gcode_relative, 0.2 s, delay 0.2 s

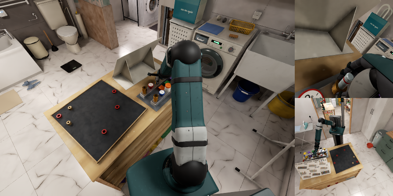R 670 -142 69, 11 18 -98, 85 -52 0, 19, tips 10 31 123, 25 65 125, 6 66 124. Base. Head -18 52. Camera 11 149 778, 59 -19 -79, -31 -95 0

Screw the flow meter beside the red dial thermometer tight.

G91 G1 X-0.5 Y-0.1 Z0.0 A0.4 B-0.4 C-0.8 S4.3
